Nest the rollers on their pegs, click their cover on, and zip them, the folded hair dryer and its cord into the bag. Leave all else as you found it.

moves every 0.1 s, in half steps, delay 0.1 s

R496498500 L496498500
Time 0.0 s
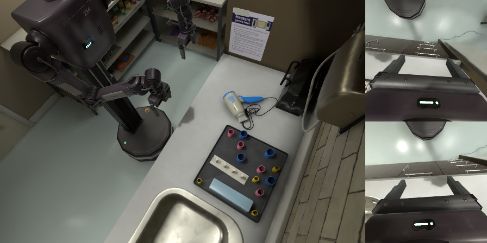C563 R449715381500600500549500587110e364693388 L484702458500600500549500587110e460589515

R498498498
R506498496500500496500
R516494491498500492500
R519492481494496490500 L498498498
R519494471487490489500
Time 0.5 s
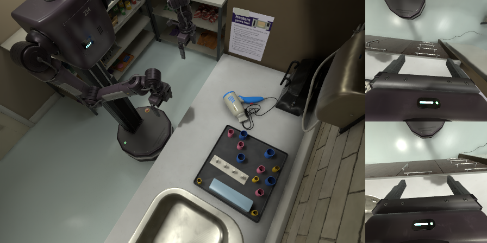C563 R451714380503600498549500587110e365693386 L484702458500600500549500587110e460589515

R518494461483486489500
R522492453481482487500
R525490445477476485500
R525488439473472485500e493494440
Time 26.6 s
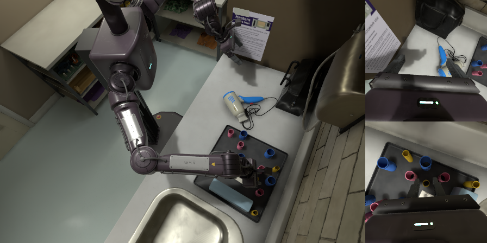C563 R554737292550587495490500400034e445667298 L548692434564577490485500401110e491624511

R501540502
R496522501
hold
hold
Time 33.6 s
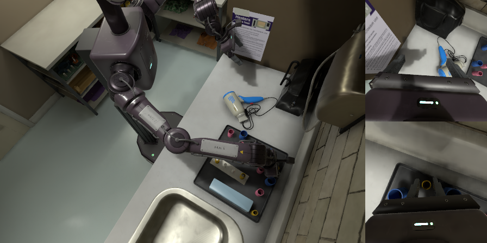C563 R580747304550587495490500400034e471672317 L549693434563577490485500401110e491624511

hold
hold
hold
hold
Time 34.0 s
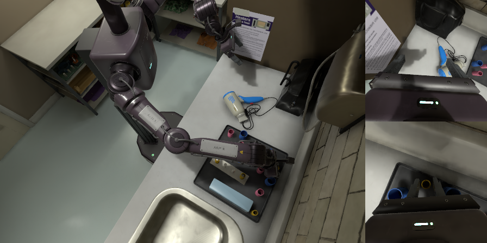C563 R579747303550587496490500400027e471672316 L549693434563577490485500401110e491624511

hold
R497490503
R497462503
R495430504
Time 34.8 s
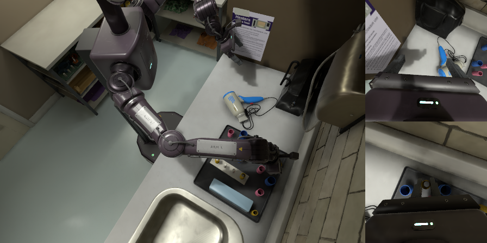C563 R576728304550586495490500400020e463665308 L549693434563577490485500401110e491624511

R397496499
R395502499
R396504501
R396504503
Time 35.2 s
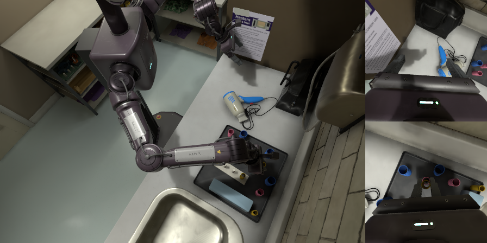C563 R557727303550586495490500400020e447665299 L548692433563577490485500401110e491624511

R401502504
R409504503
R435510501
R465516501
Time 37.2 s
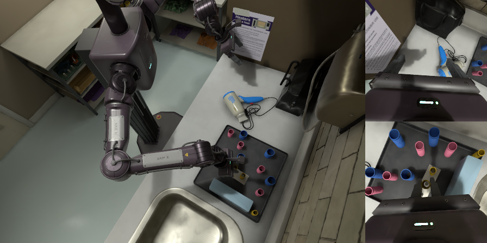C563 R531733303550587496490500400020e424658292 L549693434563577490485500401110e491624511

R498528501
R498546501
R499550503
R499544503500500500510
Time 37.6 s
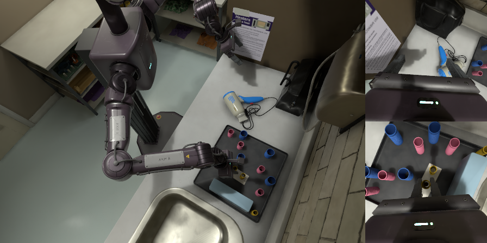C563 R531739303550587496490500400020e425659292 L549693434563577490485500401110e491624511

R496524501
hold
R499496503497500499500
R499494503
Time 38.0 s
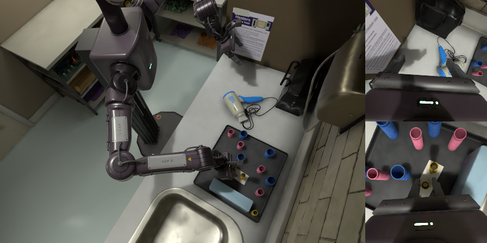C563 R531745302549587496490501400030e426661293 L549693433563577490485500401110e491624511

R499478503
R499458503
R497452503
R503454503500500500511
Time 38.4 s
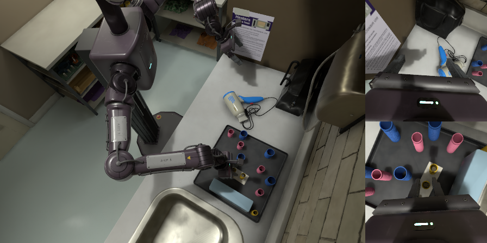C563 R531740303550587495490500400030e425660293 L549693434563577490485500401110e491624511

R537462503
R575472504
R597486503e595532523
R604500503
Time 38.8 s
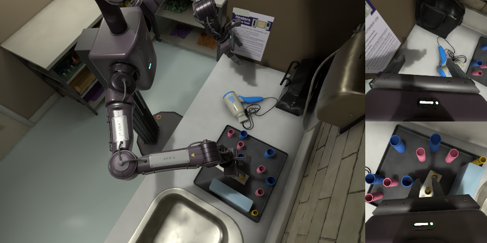C563 R539732303550586495491500400030e432662294 L548692434564577490485500401110e491624511

R595512504
R576520503
R542512501
R511502501
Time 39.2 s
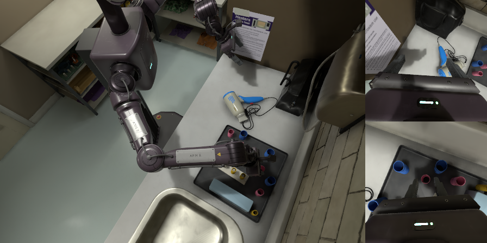C563 R561735303549587496491500400041e451668301 L549693434563577490485500401110e491624511

hold
R496498501
R499502503
R501520504
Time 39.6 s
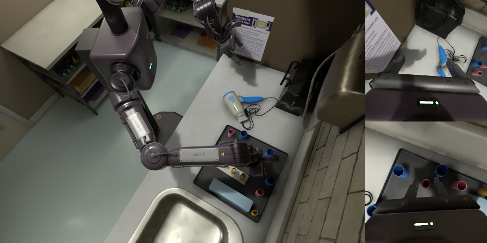C563 R562736303550587495491500400041e453668302 L548692433563577490485500401110e491624511

R501540502
R501546502
R499540503
R497522503
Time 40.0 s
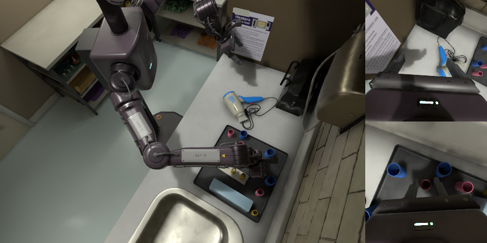C563 R563743303549587495491500400041e454671303 L549693434563577490485500401110e491624511

hold
hold
R496498501500500500483
hold
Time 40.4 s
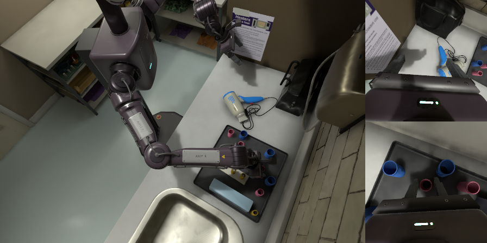C563 R563746303550587495491500400041e454672303 L549693434563577490485500401110e491624511

R499498503
hold
hold
hold
R497492503500500500497
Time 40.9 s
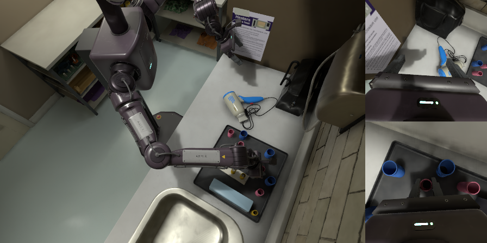C563 R563747303549587495490500400027e454672304 L549693434563577490485500401110e491624511

R497466503500500500506
R498436501
R496420499
R487418500
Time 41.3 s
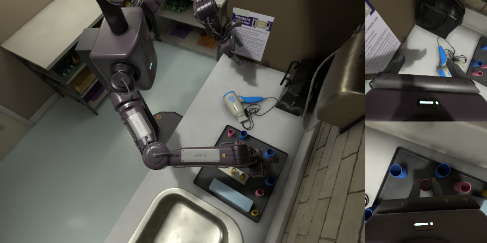C563 R563737303550587495490500400027e454670303 L549693433563577490485500401110e491624511

R460442492
R431470482
R415490476
R416500478
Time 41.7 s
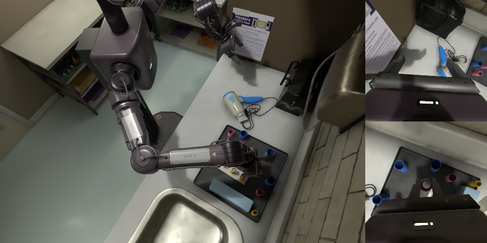C563 R550727299550587495490500400027e441664296 L549693434563577490485500401110e491624511

R435506485
R458508492
R478514496
R489518499
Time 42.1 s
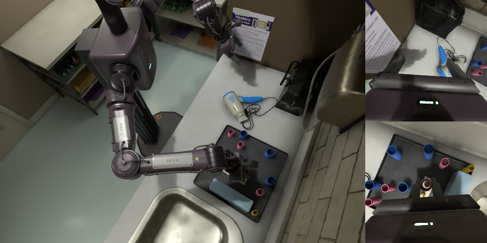C563 R540729296549587495490500400027e432661293 L549692434563577490485500401110e491624511

R496512501
R496502501
hold
hold
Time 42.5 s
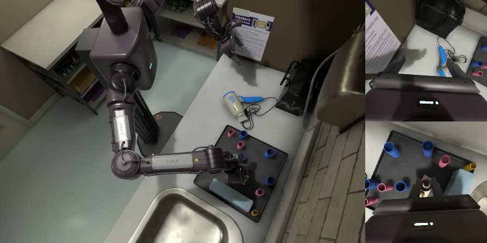C563 R540731296549587495491500400027e431661293 L549693434563577490485500401110e491624511

hold
hold
R503500503
R505506503
R503520501
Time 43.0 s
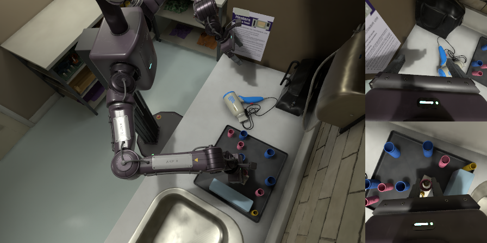C563 R540731296549587495491500400027e432662294 L549693434563577490485500401110e491624511

R498534501
R496540501
R497542503
R499536503
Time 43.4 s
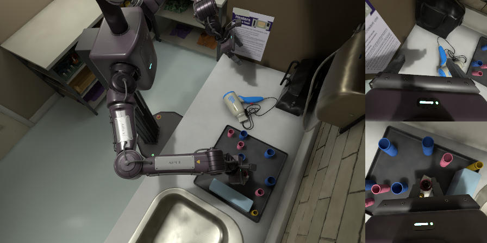C563 R541739296549587495491500400027e433664294 L549693434563577490485500401110e491624511

R499528503499500498510
R499514503
hold
hold
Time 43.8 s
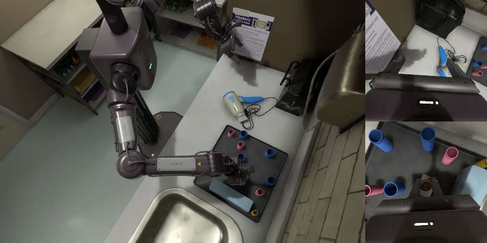C563 R541745296550586495491500400027e433665294 L549693433563577490485500401110e491624511

hold
hold
R496494501
R496476501
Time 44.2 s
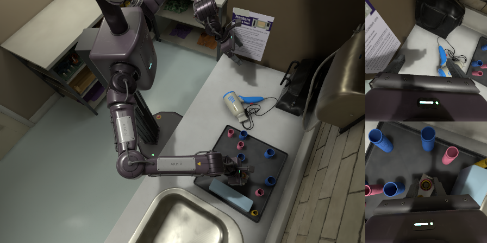C563 R541745296550586495491500400037e433665294 L549693434563577490485500401110e491624511

R499456503
R499450503
R500456500500500500504
R517464480
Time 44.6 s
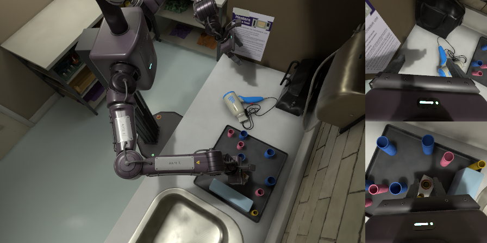C563 R541736296550586495491500400037e432663294 L549693434563577490485500401110e491624511

R537472457
R550488445
R554500439
R548512445
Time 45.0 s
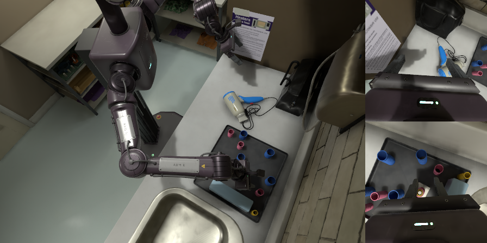C563 R549732286550586496491500400041e442665297 L549693433563577490485500401110e491624511

R536520455
R519512475
hold
hold
